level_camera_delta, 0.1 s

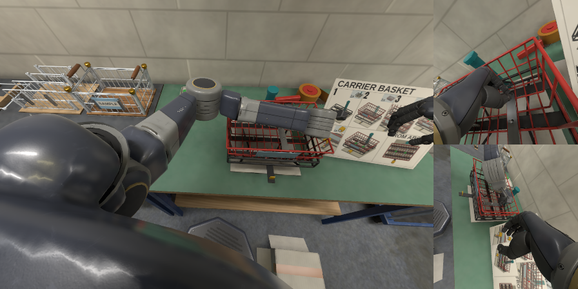R 478 340 236, 0 100 0, -74 0 67, 30, tips 15 24 124, 21 70 125, 4 69 125, -13 70 122, -27 72 109. L 258 507 406, 4 99 16, 18 15 -97, 0, tips 15 -40 124, 17 -52 126, 7 -45 63, -11 -43 56, -22 -41 51. Base. Head 28 58. Camera 618, 0 85 53, 100 0 0

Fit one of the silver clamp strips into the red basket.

R500500500500500500499t500500500i500499500m500500500r500500500l500501500 L501500500513500499501t500502500i500499500r500500500l500500500 B500500500
